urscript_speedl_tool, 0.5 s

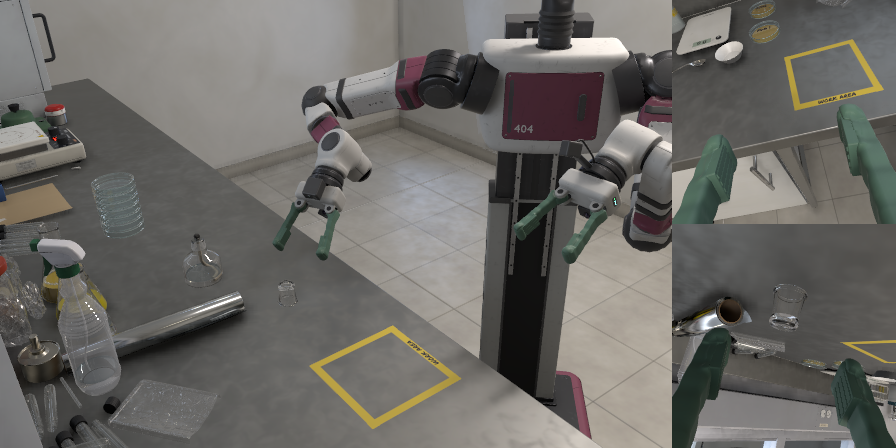R -99 612 1058, -37 60 -71, 89 0 -46, 76. L 288 514 872, -72 49 -49, -57 0 82, 76. Camera 1597, -3 47 88, 100 6 0

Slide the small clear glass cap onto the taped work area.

speedl(in_tool([0.042, -0.001, 0.032, 0.00, 0.00, 0.00]), a=5) # right
rq_move(61) # right
speedl(in_tool([-0.045, 0.000, 0.026, 0.00, 0.00, 0.00]), a=5) # left
rq_move(62) # left
